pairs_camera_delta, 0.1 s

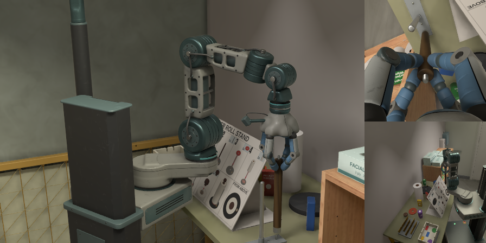R 284 124 1529, 3 96 28, 71 -22 67, 17, tips 0 -18 156, 18 0 157, 0 18 157, -18 0 157. Base. Camera 808, -3 -96 -28

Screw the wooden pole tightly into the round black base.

position x=+14 y=-21 z=+17 rotation rx=-0.3 ry=-10.1 rz=-2.9 grip=-15 thumb thumb_x=+0 thumb_y=+27 thumb_z=-17 index index_x=-39 index_y=+0 index_z=-31 middle middle_x=+0 middle_y=-41 middle_z=-31 ring ring_x=+40 ring_y=+0 ring_z=-31 | base forward=+0 left=+0 turn_left=+0.0
